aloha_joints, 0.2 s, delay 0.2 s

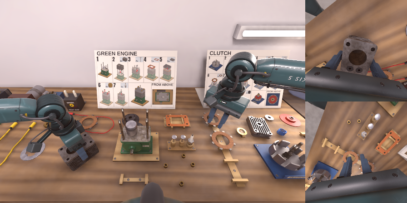R joints 102 52 -103 110 -84 84 -80, 432 -222 144, 1 0 -100, 68 74 1, 26. L joints 104 61 -123 118 -95 68 13, 386 274 47, 1 0 -100, 68 74 0, 77. Torso joints 366. Base. Head 0 40. Camera 114 0 503, 77 0 -64, 0 -100 0
[1.808, 1.069, -2.153, 2.061, -1.650, 1.184, 0.230, 0.70, 1.783, 0.912, -1.798, 1.925, -1.472, 1.467, -1.404, 0.23, 0.366, 0.000, 0.000, 0.000, -0.002, 0.697]

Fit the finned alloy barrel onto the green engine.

[1.819, 1.071, -2.147, 2.066, -1.640, 1.196, 0.228, 0.56, 1.783, 0.913, -1.798, 1.926, -1.472, 1.466, -1.404, 0.23, 0.366, 0.000, 0.000, 0.000, -0.005, 0.696]
